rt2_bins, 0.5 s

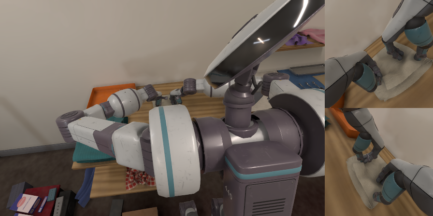R 697 71 802, -2 -2 -100, 88 47 -2, 36, tips 21 29 153, 30 84 155, 6 85 154. L 709 201 798, -1 0 -100, -98 22 1, 0, tips 22 -56 147, 29 -68 151, 6 -73 151. Base. Camera -178 213 1660, 71 -3 -71, -11 -99 -6

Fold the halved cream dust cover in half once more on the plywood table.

0 132 130 128 128 128 128 231 128 129 128 128 122 128 128 123 129 132 127 126 128 128 128 255 128 124 127 128 133 127 128 133 128 128 128 128
